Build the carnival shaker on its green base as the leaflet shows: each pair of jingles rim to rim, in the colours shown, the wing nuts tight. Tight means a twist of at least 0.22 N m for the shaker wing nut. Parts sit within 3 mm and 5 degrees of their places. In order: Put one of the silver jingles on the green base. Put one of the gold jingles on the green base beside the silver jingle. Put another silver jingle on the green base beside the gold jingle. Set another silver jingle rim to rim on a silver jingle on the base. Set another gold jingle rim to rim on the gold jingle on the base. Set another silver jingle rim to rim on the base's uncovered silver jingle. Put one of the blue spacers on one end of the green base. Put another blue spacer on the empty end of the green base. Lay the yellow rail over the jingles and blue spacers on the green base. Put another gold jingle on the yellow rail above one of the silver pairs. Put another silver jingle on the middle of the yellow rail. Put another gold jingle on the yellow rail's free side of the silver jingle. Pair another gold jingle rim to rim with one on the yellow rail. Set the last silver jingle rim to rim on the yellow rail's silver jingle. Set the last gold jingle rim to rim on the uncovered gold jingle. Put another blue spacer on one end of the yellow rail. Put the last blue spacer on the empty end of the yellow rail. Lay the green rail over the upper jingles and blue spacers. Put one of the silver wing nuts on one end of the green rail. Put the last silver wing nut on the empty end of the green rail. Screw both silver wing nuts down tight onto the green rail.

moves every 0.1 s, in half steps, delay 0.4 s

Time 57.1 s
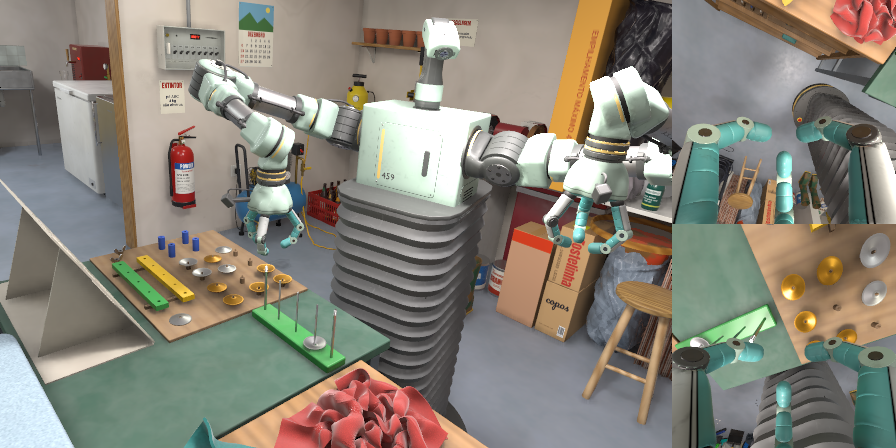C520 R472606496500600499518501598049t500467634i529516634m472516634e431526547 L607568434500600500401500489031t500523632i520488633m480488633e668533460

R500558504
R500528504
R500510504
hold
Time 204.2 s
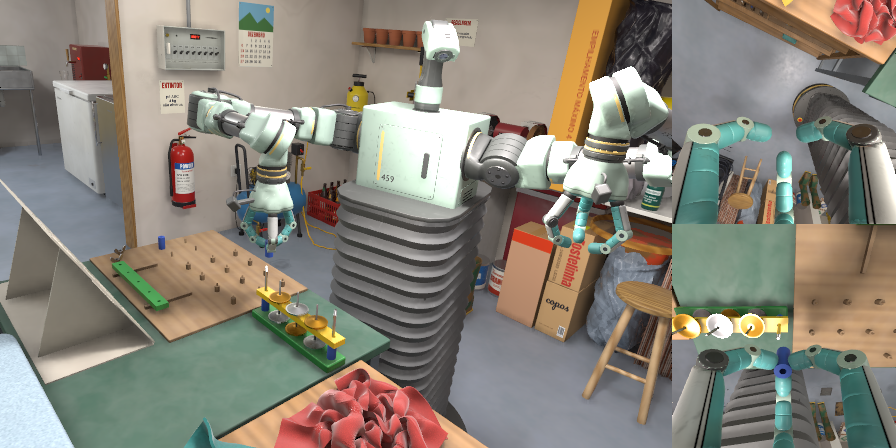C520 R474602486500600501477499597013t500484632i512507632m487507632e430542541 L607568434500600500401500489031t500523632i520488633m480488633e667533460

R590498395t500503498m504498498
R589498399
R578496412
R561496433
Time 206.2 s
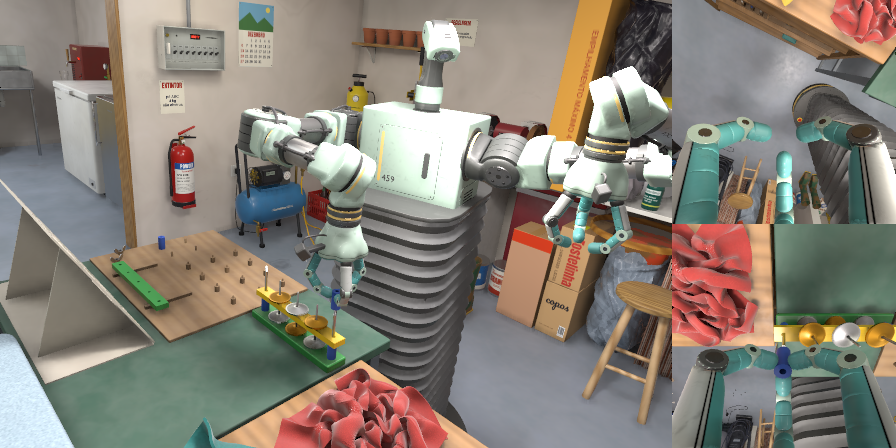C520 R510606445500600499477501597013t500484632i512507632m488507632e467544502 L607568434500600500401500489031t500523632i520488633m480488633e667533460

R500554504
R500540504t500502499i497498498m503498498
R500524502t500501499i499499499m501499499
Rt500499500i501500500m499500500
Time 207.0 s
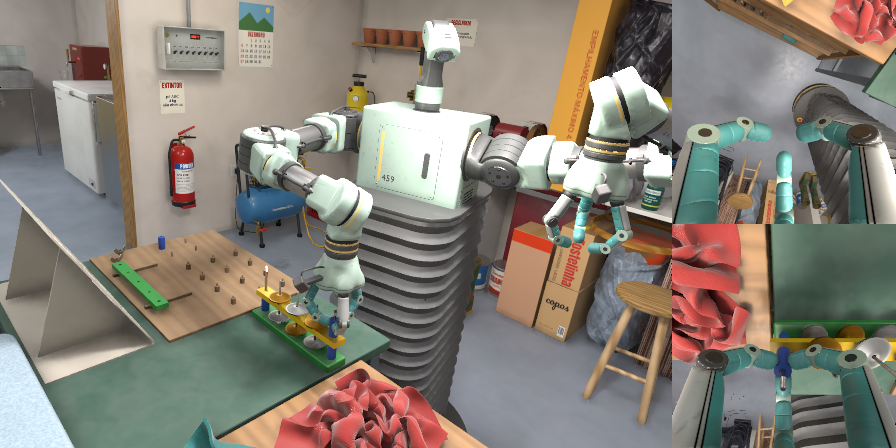C520 R510621444500600499477501597014t500484632i513507632m487507632e467554501 L607568434500600500401500489031t500523632i520488633m480488633e667533460

Ri504503500
Ri503502500
hold
hold
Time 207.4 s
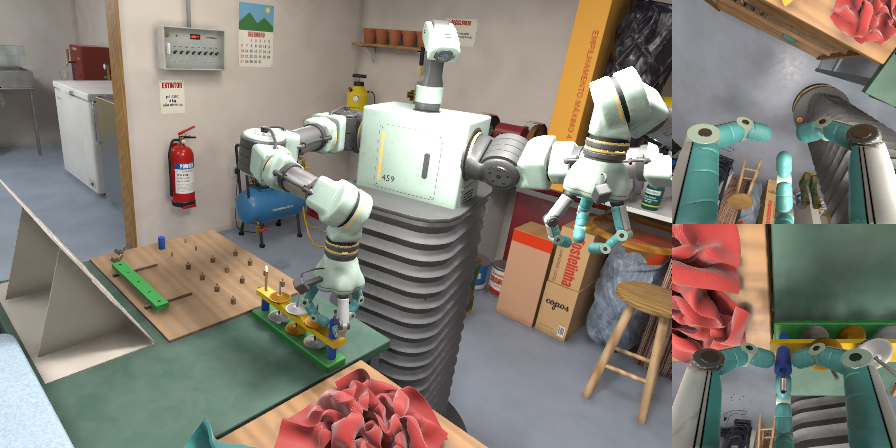C520 R510621444500600499477501597022t500480632i516509632m484509632e467554501 L607568434500600500401500489031t500523632i520488633m480488633e667533460

R498496504
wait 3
R498478504
R498454504
R498422504
R493404511t500499500i501501500m499501500
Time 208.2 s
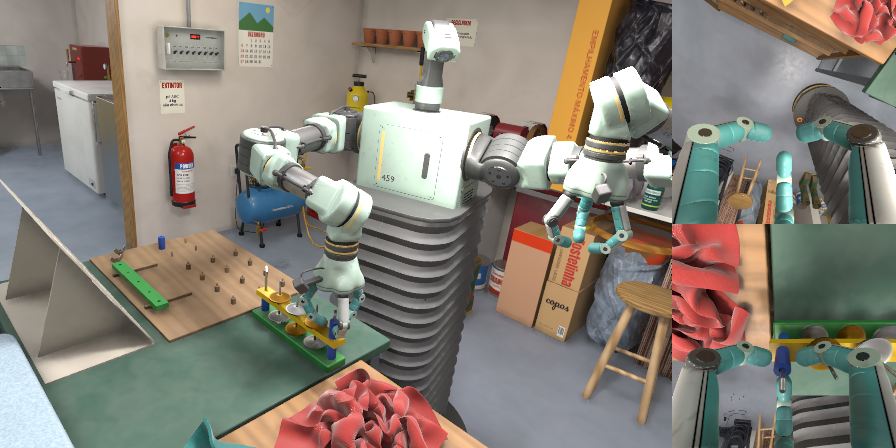C520 R510621445500600499477501597030t500477632i520511632m481511632e467554501 L607568434500600500401500489031t500523632i520488633m480488633e667533460

R476412526
R453434548e451462536
R429464570e424488554
R410486587e407500571
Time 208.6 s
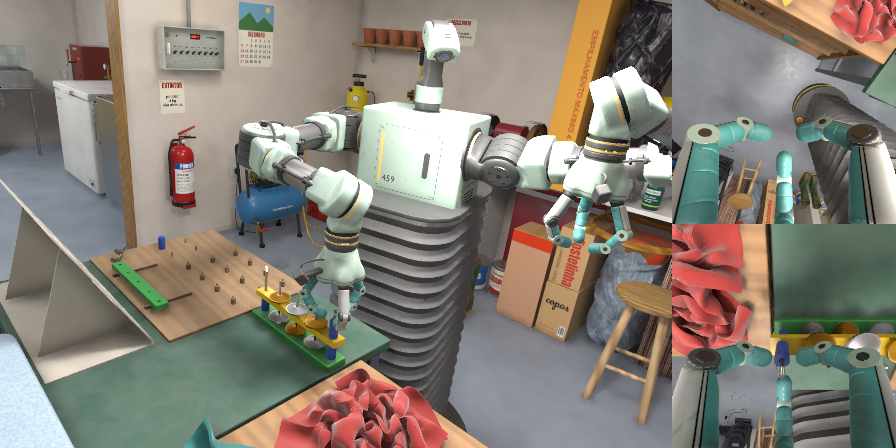C520 R510615445500600499477501597030t500477632i520511632m481511632e467550501 L607568434500600500401500489031t500523632i520488633m480488633e667533460

R401500596
R399504598502500500500
R399504600
R399504600
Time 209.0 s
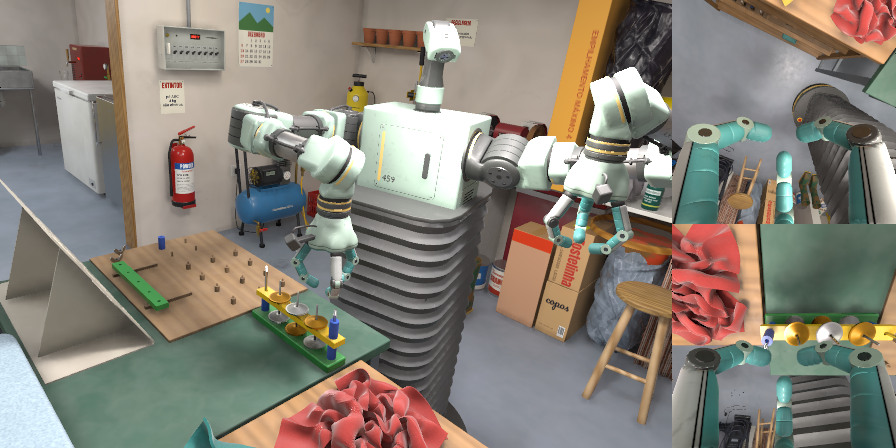C520 R504603451499600498477502597032t500476632i521512632m480512632e459542507 L607568434500600500401500489031t500523632i520488633m480488633e667533460

R399504600502500500500
R399506600
R399504598
R399506598502500500500
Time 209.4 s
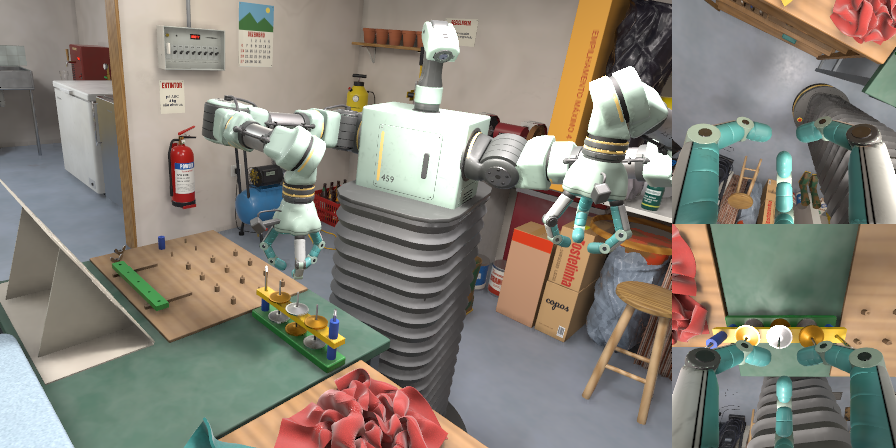C520 R487604466500600498477502597032t500476632i521512632m480512632e443543522 L607568434500600500401500489031t500523632i520488633m480488633e667533460

R399508598
R399512600
R399518598
R399522598
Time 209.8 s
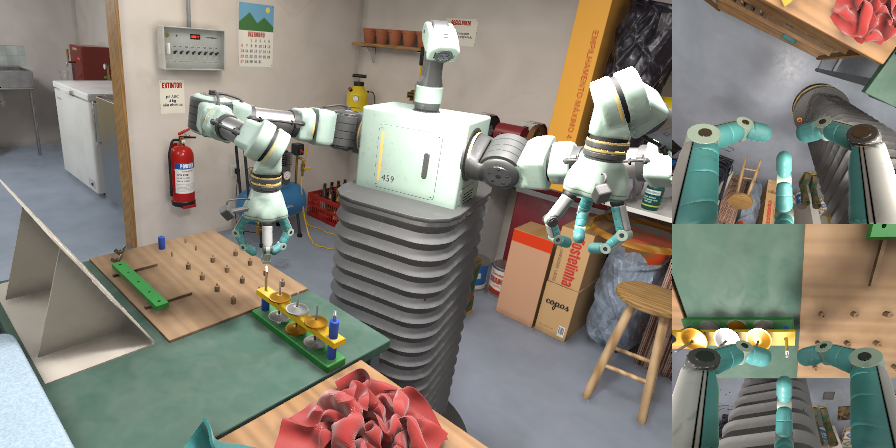C520 R472605481500600499477501597032t500476632i521512632m480512632e430543542 L607568434500600500401500489031t500523632i520488633m480488633e667534460

R401526598
R401528598
R401530596
R401530596
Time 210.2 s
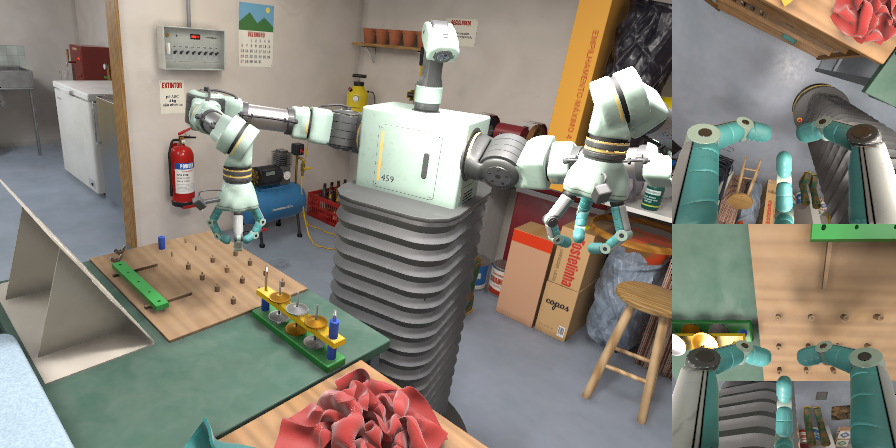C520 R453607499500600499477501597032t500476632i521512632m480512632e423544563 L607568434500600500401500489031t500523632i520488633m480488633e667534460

R401530596
R403530596
R403530596
R403530596
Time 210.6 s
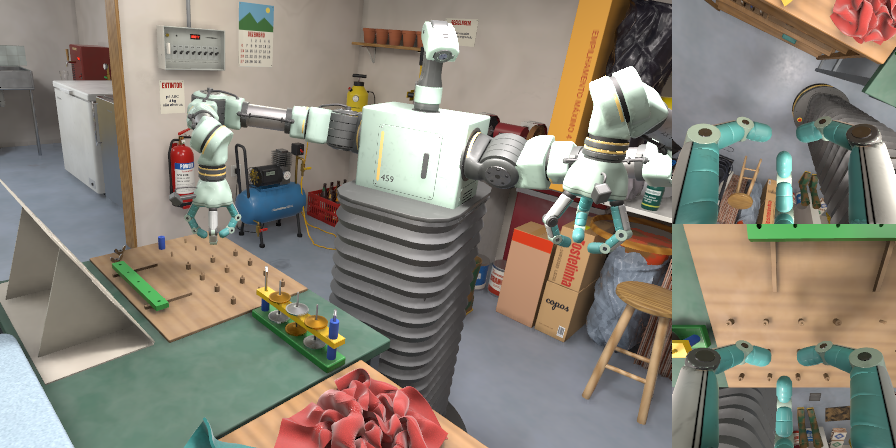C520 R436612515500600499477501597032t500476632i521512632m480512632e421547584 L607568434500600500401500489031t500523632i520488633m480488633e667534460

R401528596
R403530596
R407528593
R412526587
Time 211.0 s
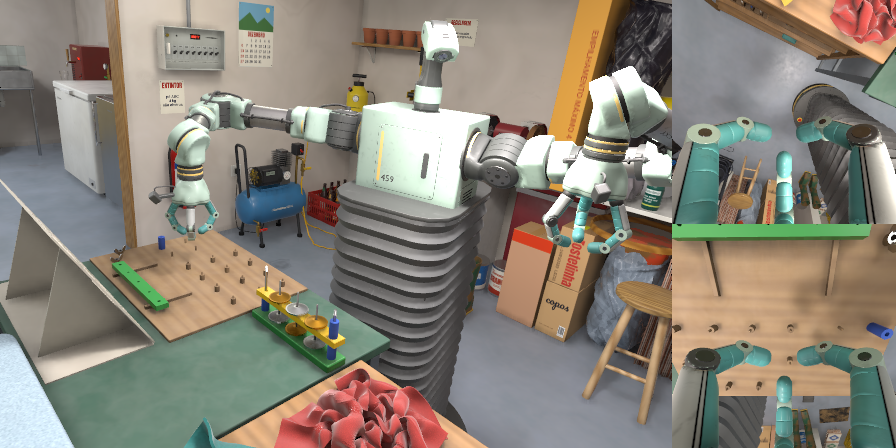C520 R419617531500600499477501597032t500476632i521512632m480512632e423550601 L607568434500600500401500489031t500523632i520488633m480488633e667534460

R429520572
R448514552
R472508530
hold
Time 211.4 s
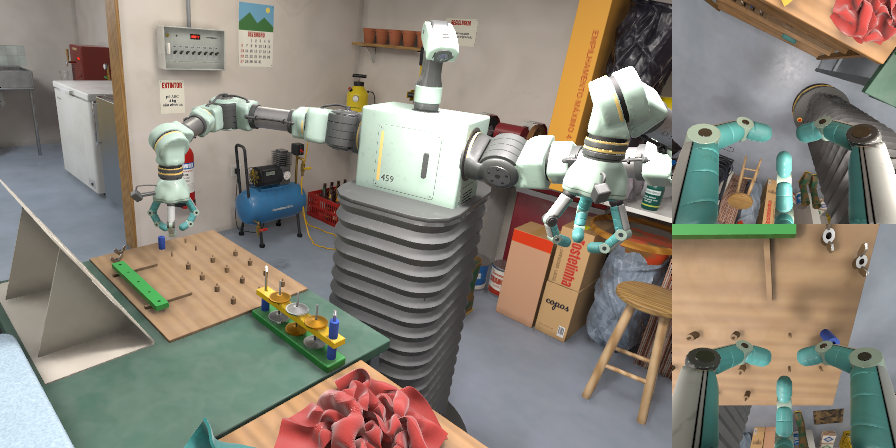C520 R403623546500600499477501597032t500476632i521512632m480512632e426553612 L607568434500600500401500489031t500523632i520488633m480488633e667534460

R498498504
hold
hold
hold
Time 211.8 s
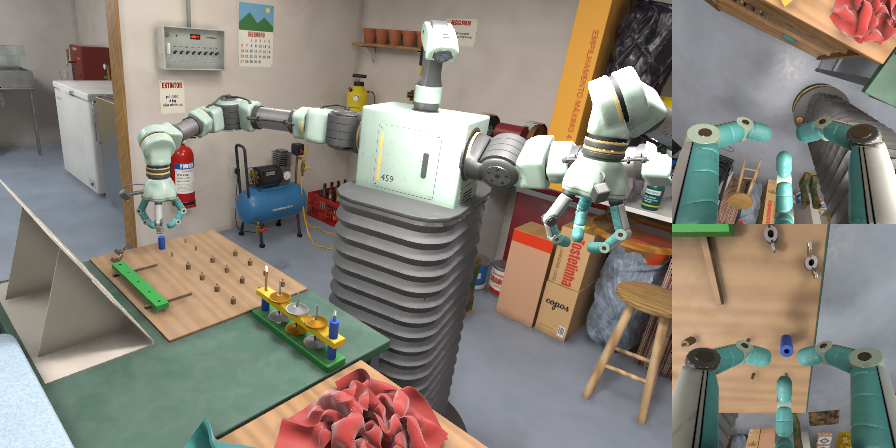C520 R392626556500600499477501597032t500476632i521512632m480512632e428554616 L606568435500600500401500489031t500523632i520488633m480488633e667533460

hold
R504498498
hold
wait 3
R502510502
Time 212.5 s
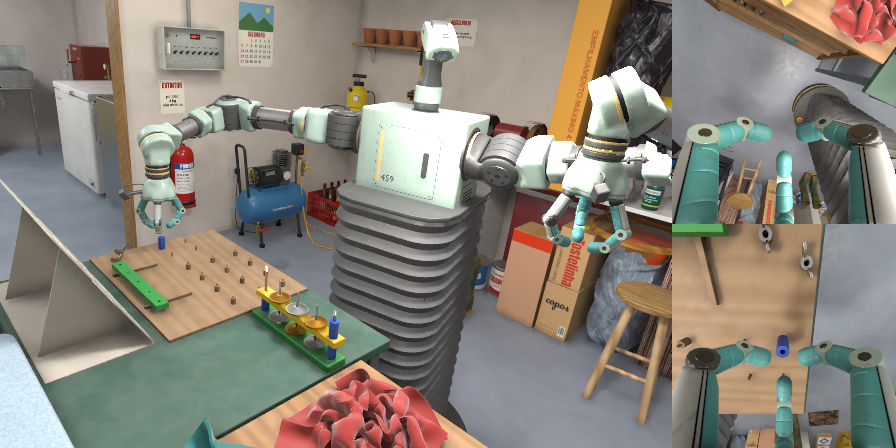C520 R392626557500600500477500597032t500476632i521512632m480512632e428554616 L607568434500600500401500489031t500523632i520488633m480488633e667533460

R502522502
R502532502502500500500
R502532502
R502530500
R502526502t500504500i496498500m503498500
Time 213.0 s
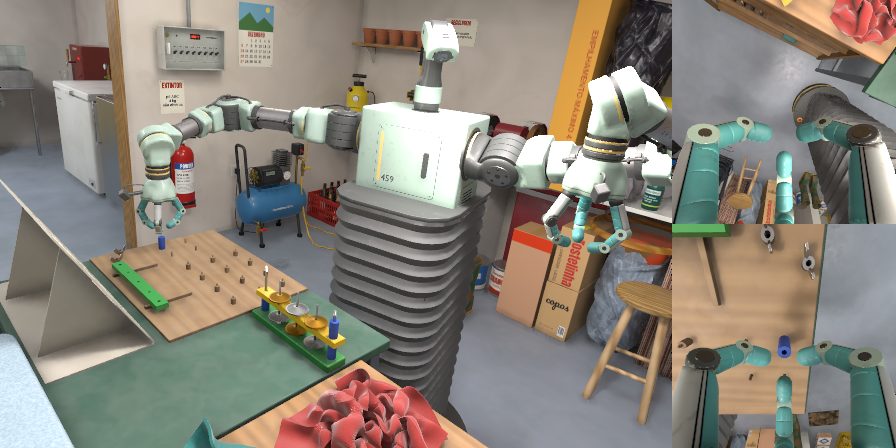C520 R392627556500600499477500597032t500476632i521512632m480512632e428554616 L607568434500600500401500489031t500523632i520488633m480488633e667533460

R502518500t500505500m504497500
R500510502i496498500
Rt500503500i496497500m504497500
Rt500503500i496497500m504498500
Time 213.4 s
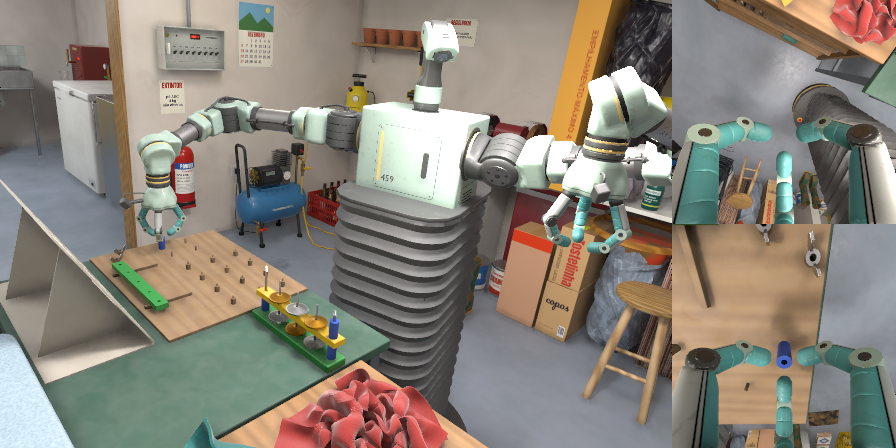C520 R392632556500600501477499597032t500476632i521512632m480512632e427555615 L607568434500600500401500489031t500523632i520488633m480488633e667533460

Rt500503500i496498500m504498500
Rt500501500i499500500m501500500
Rt500501499i497498498m503498498
Rt500503498i495497496m505497496
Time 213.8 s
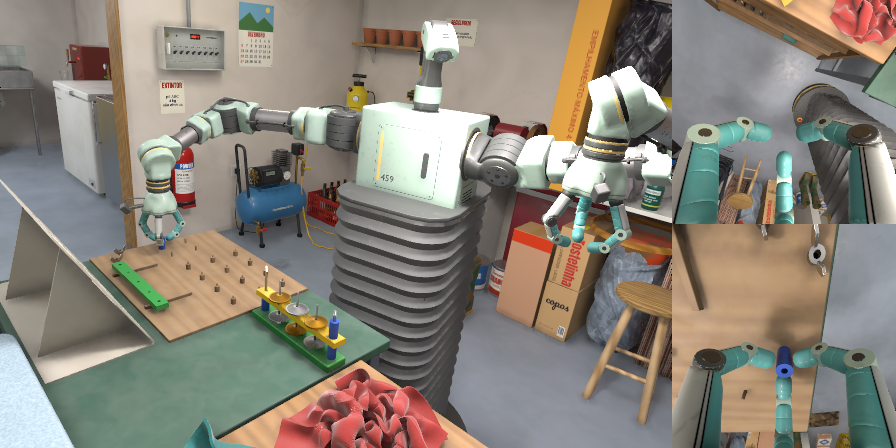C520 R392635556500600500477500597022t500481632i516510633m484509632e427556614 L607568434500600500401500489031t500523632i520488633m480488633e667533460

R502486500m505497497
R502466500i495498498
R506438498
R513412491i496498498
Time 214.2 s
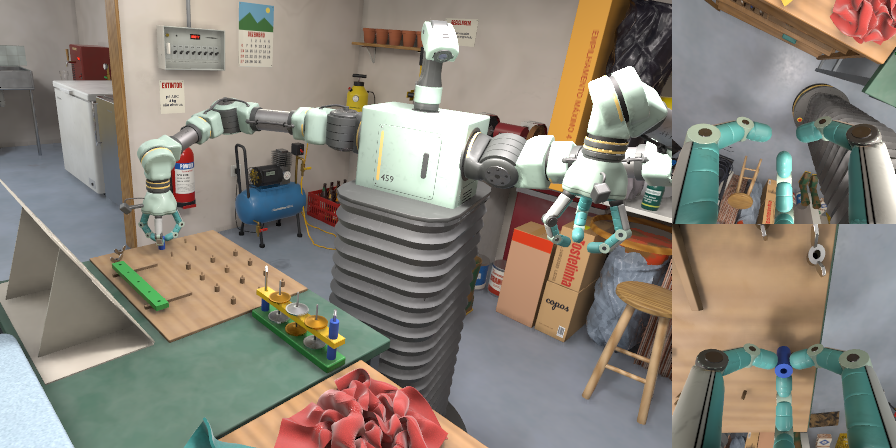C520 R392635556500600500477500597016t500483632i514508632m487508632e427556614 L607568434500600500401500489031t500523632i520488633m480488633e667533460

R530406476
R557416454
R579438432e488478469 Le498498498
R594456417
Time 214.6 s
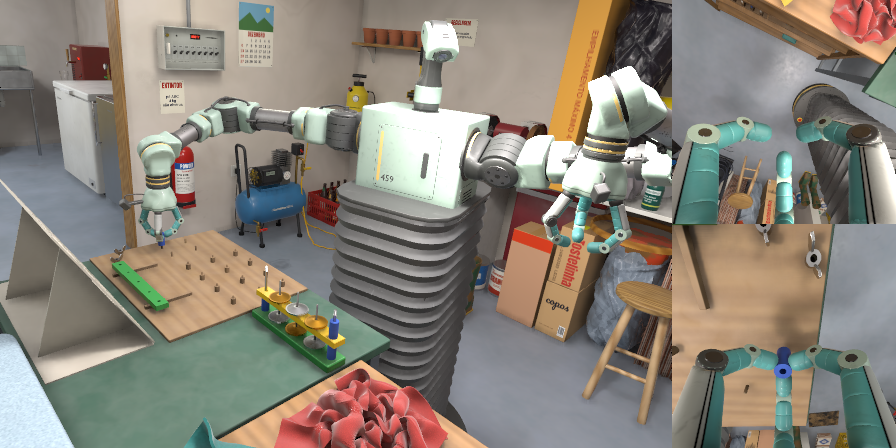C520 R392631556500600500477500597013t500484632i512507632m488507631e427555615 L606568434500600500401500489031t500523632i520488633m480488633e667533460

R602466410
R606470410
R606472410
R606470410
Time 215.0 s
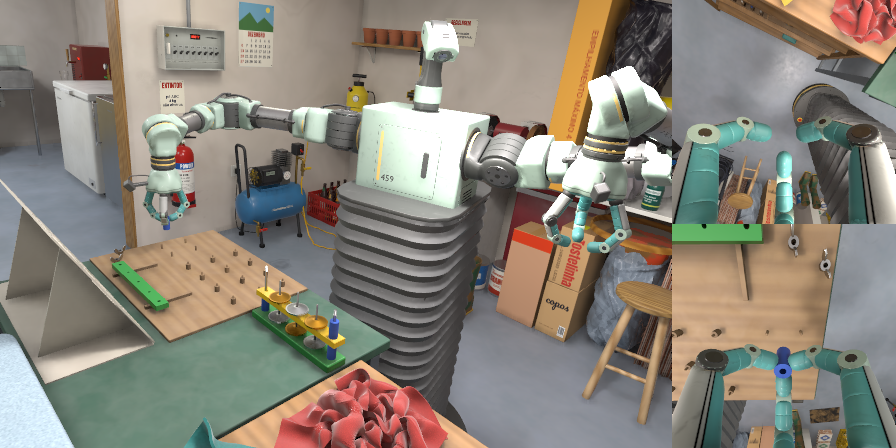C520 R398618551500600500477500597013t500484632i512507632m488507631e427552614 L607568435500600500401500489031t500523632i520488633m480488633e667533460

R604472410
R604470410
R604472410e492476388
R604470410
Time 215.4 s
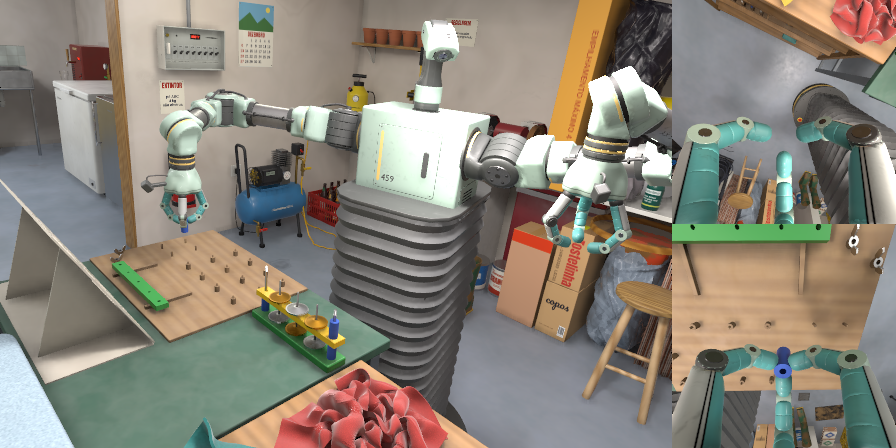C520 R416612534499600501477499597013t500484632i512507632m488507631e424549604 L607568434501600500401500489031t500523632i520488633m480488633e667533460

R606472410
R604472410
R606476410
R604480410
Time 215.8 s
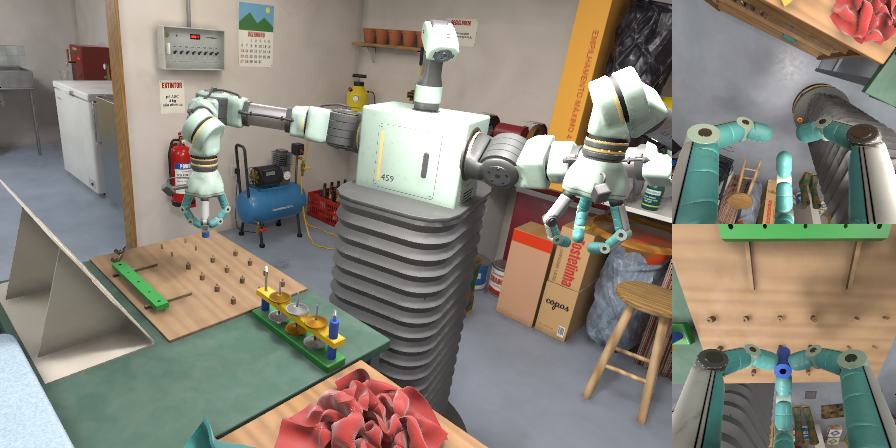C520 R434608519500600501477499597013t500484632i512507632m488507631e421546588 L607568434500600500401500489031t500523632i520488633m480488633e667533460

R604484412
R600490414
R587494425
R568496441
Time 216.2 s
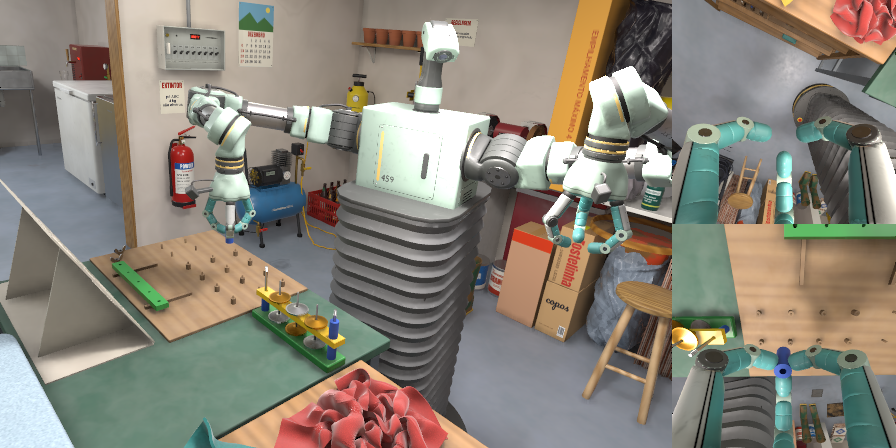C520 R451603503500600501477499597013t500484632i512507632m488507631e422543567 L607568434500600500401500489031t500523632i520488633m480488633e667534460

R543496465
R521498484t500503498i497497498
hold
R500498502
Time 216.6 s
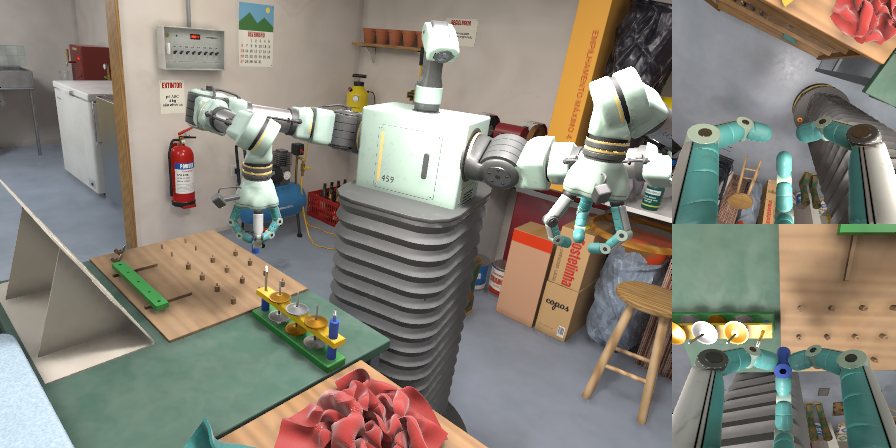C520 R468602488500600501477499597013t500484632i512507632m488507631e428542546 L607568434500600500401500489031t500523632i520488633m480488633e667534460

hold
R500498502498500500500
hold
hold
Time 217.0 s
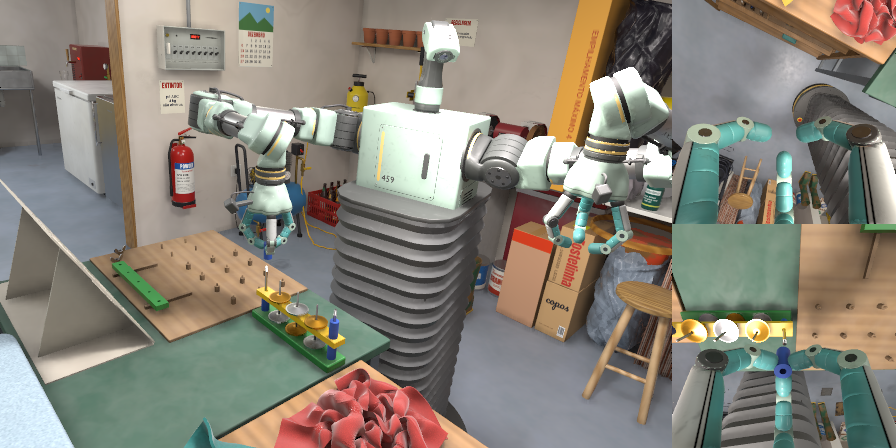C520 R474601483500600501477499597013t500484631i512507632m488507631e431542539 L607568434500600500401500489031t500523632i520488633m480488633e667534460

R498504504498500502500
R496512506
R496520506498500502500
R496524506498500502500
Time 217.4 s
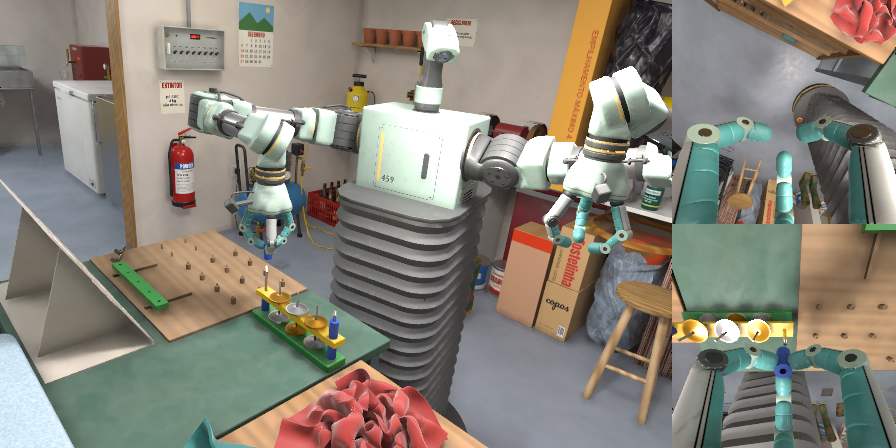C520 R474602483500600500477500597013t500484631i512507632m488507631e431542539 L607568434500600500401500489031t500523632i520488633m480488633e667534460

R498524504
R500524504
R500530502
R500540502
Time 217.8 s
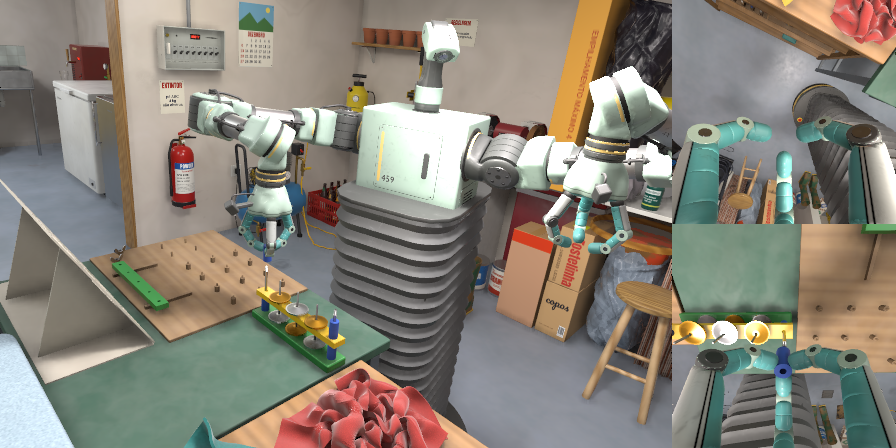C520 R473603483499600500477500597013t500484631i512507632m488507631e431543540 L607568434500600500401500489031t500523632i520488633m480488633e667534460

R500554504
R500562504
R500554504
R500542502t500502499i497498498m502498499
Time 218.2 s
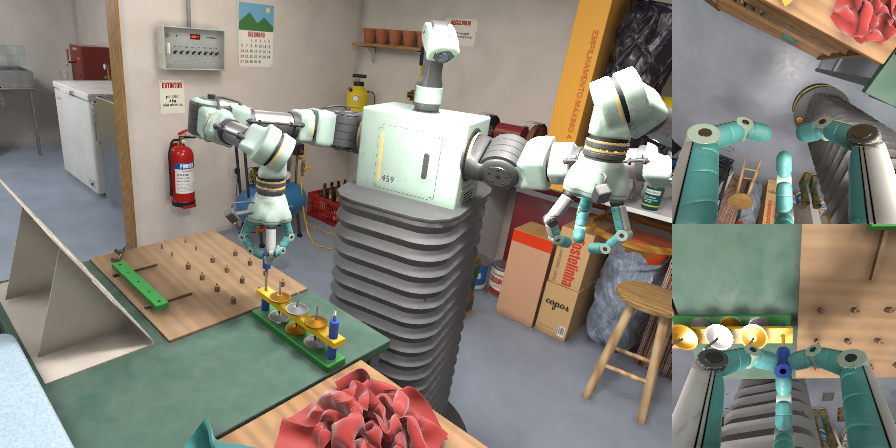C520 R473608483498600499477501597013t500484631i512507632m488507631e431546539 L607568434500600500401500489031t500523632i520488633m480488633e667534460

R500522502t500501500i499499500m501499500
R500510502t500499500i501500500m499500500
Rt500498500i502501500m498501500
Rt500497499i503502499m497502499
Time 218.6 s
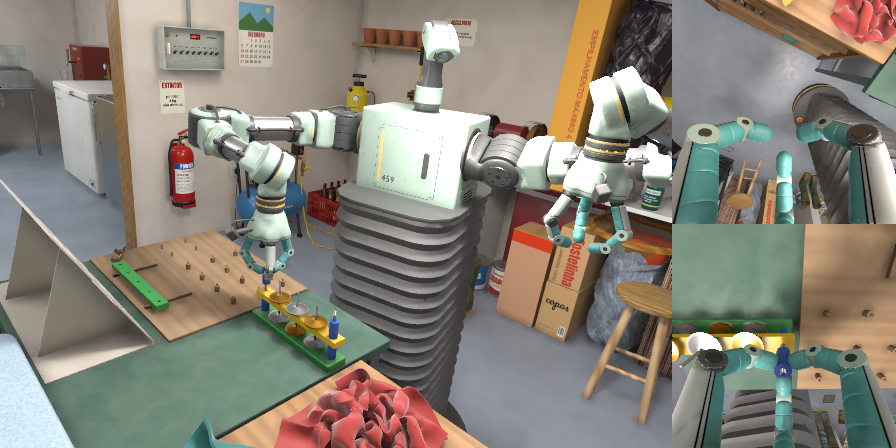C520 R473618484498600499477500597013t500484631i513506632m488507631e431552539 L607568434500600500401500489031t500523632i520488633m480488633e667534460

Rt500496500i504502500m496503500
Rt500496500i505503500m495503500
Rt500497501i504503501m496503501
R498498504t500498501
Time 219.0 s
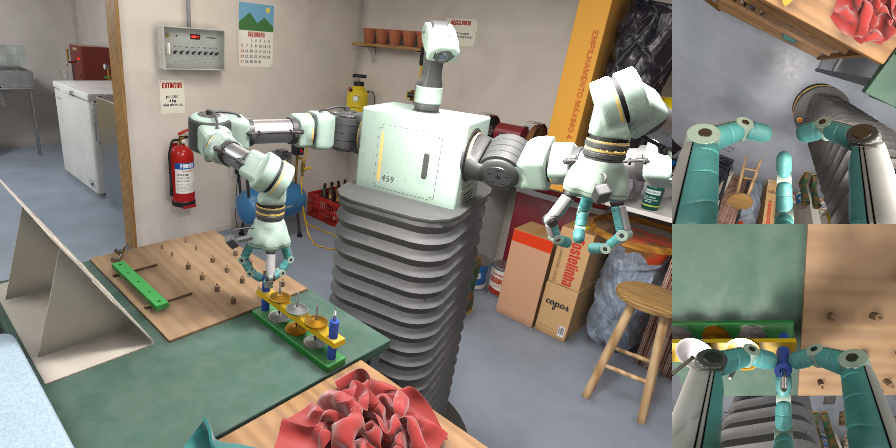C520 R473621483498600499477501597016t500483632i514507632m487507632e431554539 L607568434500600500401500489031t500523632i520488633m480488633e667534460

R498488504
R498468504
R498440502
R496414502
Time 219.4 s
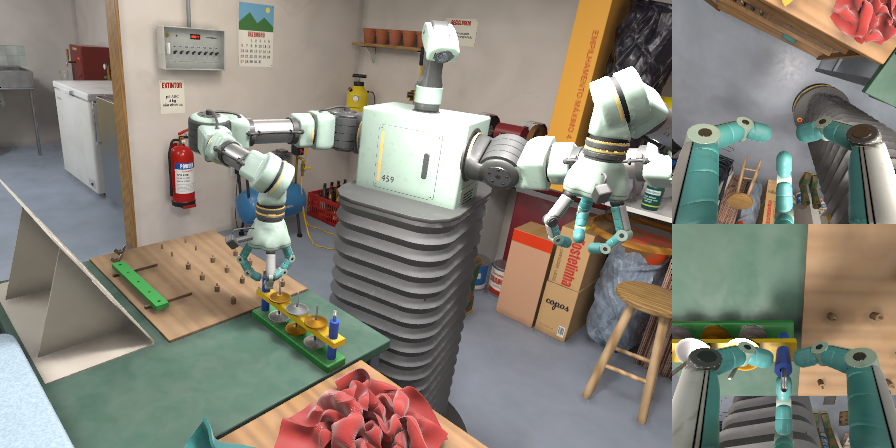C520 R473621483498600499477501597025t500479632i518510632m482510632e431554539 L607568434500600500401500489031t500523632i520488633m480488633e667534460

R482410505t500492501i507504500m493504501
R459426511t500488502i511506503m489506504
R427456518502500498500
R397488524
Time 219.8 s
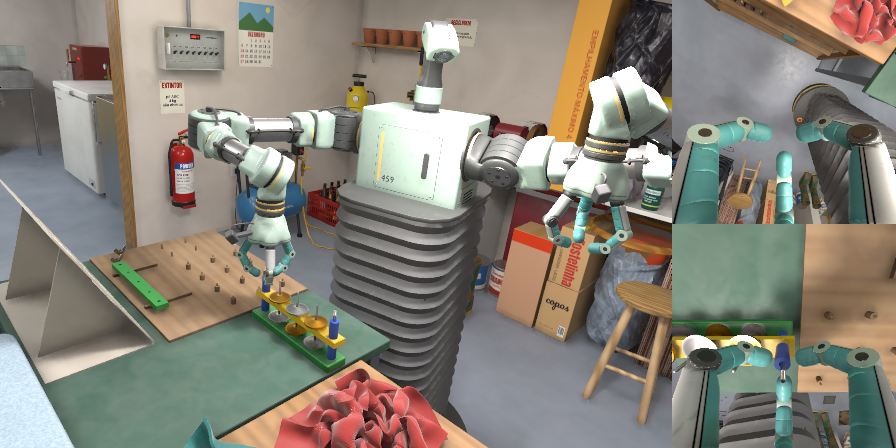C520 R473617483498600499477501597029t500477632i520511633m481511632e431551539 L607568434500600500401500489031t500523632i520488633m480488633e667534460

R380510527502500496500
R370522528
R368526528
R368528528500498500500
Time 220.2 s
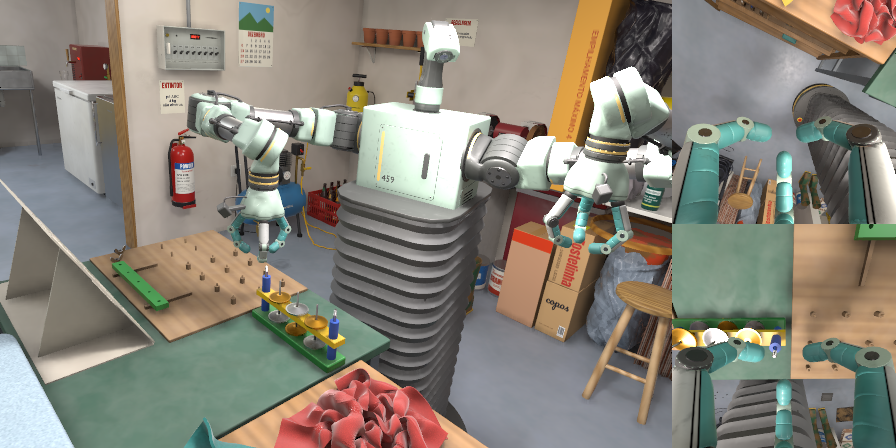C520 R468604484498600499477501597049t500467634i528516635m472516635e429543544 L607568434500600500401500489031t500523632i520488633m480488633e667534460

R368528530
R368530530
R368530530
R368530530
